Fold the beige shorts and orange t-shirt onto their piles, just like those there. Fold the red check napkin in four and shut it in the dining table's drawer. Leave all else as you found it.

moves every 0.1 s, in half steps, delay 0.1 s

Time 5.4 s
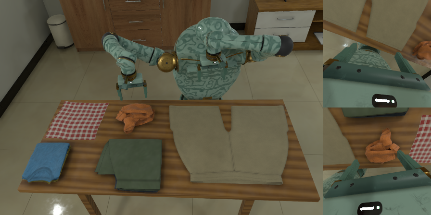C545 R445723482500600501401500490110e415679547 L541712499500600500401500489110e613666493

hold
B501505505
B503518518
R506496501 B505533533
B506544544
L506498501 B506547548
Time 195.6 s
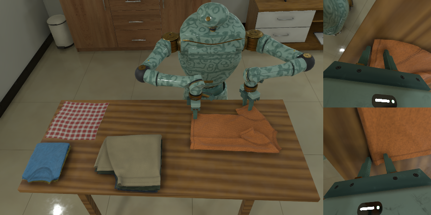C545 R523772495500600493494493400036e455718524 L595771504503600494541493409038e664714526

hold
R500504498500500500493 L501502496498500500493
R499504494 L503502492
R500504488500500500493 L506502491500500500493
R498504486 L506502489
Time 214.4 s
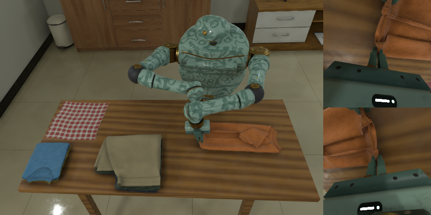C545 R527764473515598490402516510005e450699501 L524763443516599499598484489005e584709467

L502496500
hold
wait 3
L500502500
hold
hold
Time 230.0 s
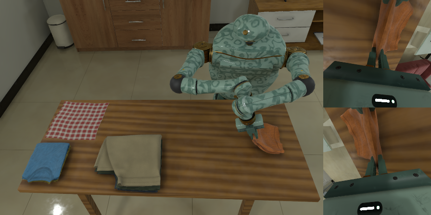C545 R590752465536593490408537508008e501710491 L586751436537593498592463489008e633697463

hold
hold
R510482502500500502500 L508482501500500502500
R520462499499500506500 L518462499501500506500
R531442499500500510500 L529442499500498510500
R535430498502502513500 L535432498500498512500
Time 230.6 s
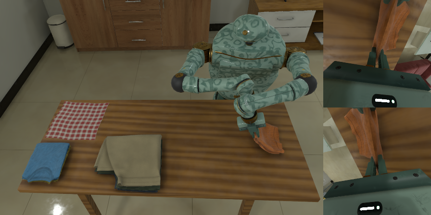C545 R593746465533594490406534508008e507703490 L588745436534594498593466489008e639693463

R535424500502500514500 L535426496502498514500e555472499
R533424499500498514500 L535424496501496516500e556470504
R528424501500494514500 L537426498501492516500e552466507
R526426502501490516500 L535428498499490516500
R518432503499486518500 L531434499499484516500
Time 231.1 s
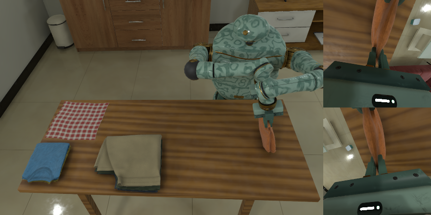C545 R600728464521597491403522507008e520687490 L597727435521598499597479492008e651686463

R508442503499480516500 L527442498499478516500
R493456503498476514500 L520454501500474514500
R485466504498472512500 L517466505498472512500
R479472505498470512500 L513472506496470510500
R477476506496470511500 L509476508496470510500
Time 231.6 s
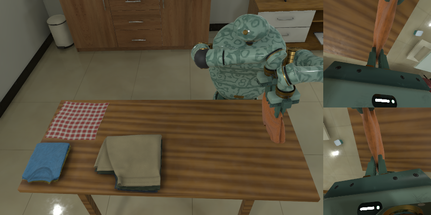C545 R601714464509599492401508487008e530676493 L604713435507600501599493512008e661682465

R475478506496472510500 L505478509498470510500
R475480504496472510500 L502480511498468510500
R473482502497470508500e490502500 L500484512497468508500e514496500
R471484503497468508500e486506498 L500486514495468505500
R469486503497470508500 L500486514495468505500
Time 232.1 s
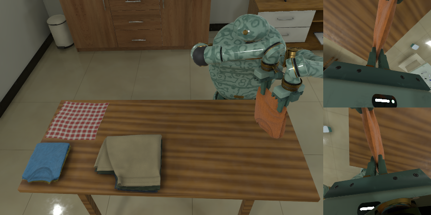C545 R594708465502600490408498460008e528674494 L605707438498600499591503540008e666682466

R469488503497470508500 L499486516497468508500
R469488501495470507500 L499488516495470507500
R469490501495470507500 L499492518495470505500
R469492501495470505500 L497492520495468503500e506496503
R470492499495468505500 L495492519495468503500e502494502
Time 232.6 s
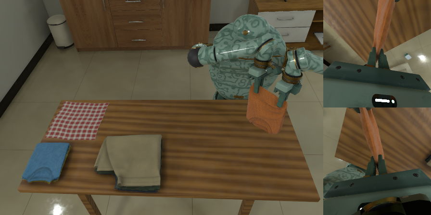C545 R586705465500599487424491436008e522675495 L605704442493599493576510565008e669683466

R468494499495468505500e475500506 L493494519495468503500
R470494497495470505500e472494511 L490496521495468503500
R470494497495470503500e472498509 L490496521495468503500e496496501
R470496497495468503500e471508505 L490498523495468503500e495492503
R470498497495468503500e471510505 L488498522494468501500e495492503
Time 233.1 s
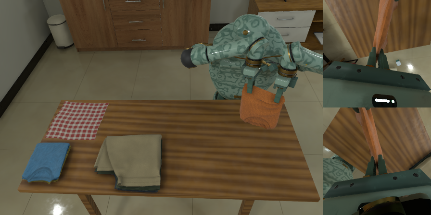C545 R577704463501598482449485415008e512677496 L602703448493599486550516585008e669682466

R470498495495470503500e473510505 L488498522496468501500e491486505
R475498494496474501500e477512504 L488498520496470501500e493486505
R481498495496476501500 L491500519496474501500e491488505
R484498497496482501500 L491500515498482500500e490496500
R488498498498488502500 L494500511498488500500e490500498
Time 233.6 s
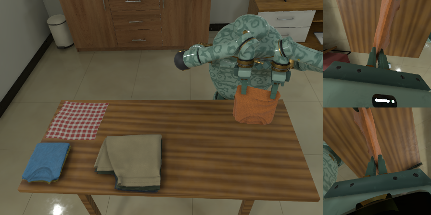C545 R571704462505598479471481406008e507681497 L599703453495598480527521594008e667679467

Re495496503 L499498506498492500500e498496502
R498500500500498502500 L502500502
hold
hold
R498498502
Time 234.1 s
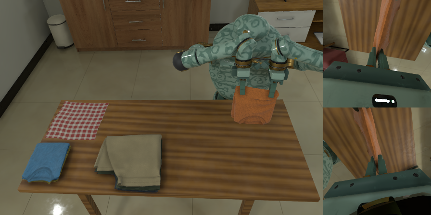C545 R570704461505597478477480405008e506681497 L598702454496598479521521595008e666679467

hold
B500498500
B500494500
L500500500500500498500 B501489501
B502484502
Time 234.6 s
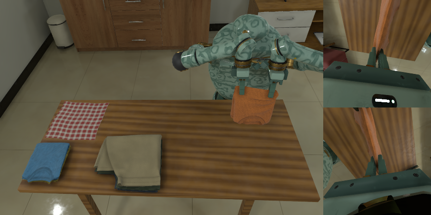C545 R569704461505597478477480405008e504681497 L597702454496598479521521595008e665679468

B502479502
B502475502
B502471502
B503466503
B503462504
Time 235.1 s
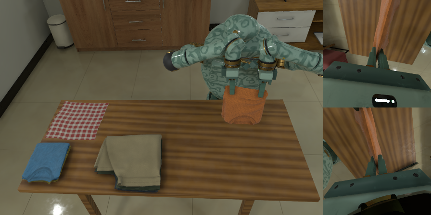C545 R556704463505597478478480405008e489681498 L584702456496598479521521596008e650679470

B503458504
L502500502 B504454504
B504451504
B504447504
B505444505
